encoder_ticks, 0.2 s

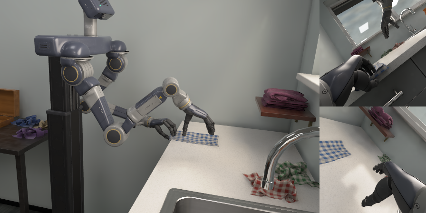R joints 0 40 -7 92 16 -90 -11, 580 -106 1039, 7 4 -100, 91 42 8, 96, tips 15 -10 123, 21 104 125, 4 104 126, -12 104 121, -28 103 103. L joints 11 -31 -2 105 113 -30 -118, 419 142 912, 73 -24 -64, -61 19 -77, 18, tips 15 -29 124, 21 -62 125, 4 -61 126, -12 -60 122, -28 -61 109. Torso joints 647. Base. Camera 690 -1249 1442, -23 94 -25, 97 25 5
2047,2500,1970,3092,2235,1021,1920,96,15,-10,123,21,104,125,4,104,126,-12,104,121,-28,103,103,2176,1695,2031,3243,3329,1704,706,18,15,-29,124,21,-62,125,4,-61,126,-12,-60,122,-28,-61,109,647,0,0,2048

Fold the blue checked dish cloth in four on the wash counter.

2047,2500,1970,3092,2235,1021,1920,96,15,-9,124,21,103,125,4,104,126,-12,105,121,-28,103,103,2176,1695,2031,3243,3329,1704,706,11,15,-31,124,21,-58,125,4,-55,125,-12,-55,122,-28,-55,109,647,0,0,2048
